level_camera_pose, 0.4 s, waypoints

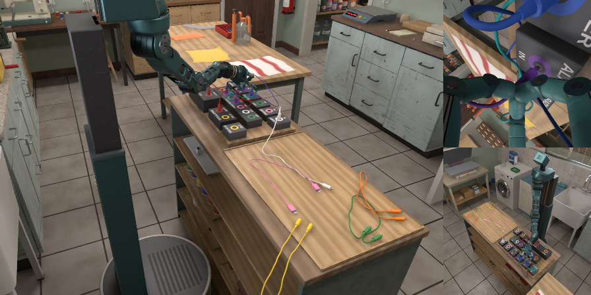R 129 742 1780, 32 65 68, -92 38 8, 1, tips 0 -10 137, 5 3 134, -9 5 138. Base. Camera 1717, 1 54 84, 100 -1 0
R532685695532565568408538508001t500500500i500500500m500500500 B500500500

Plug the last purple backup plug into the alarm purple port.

R532687697532565569408538508000t500511492i491495493m514492488
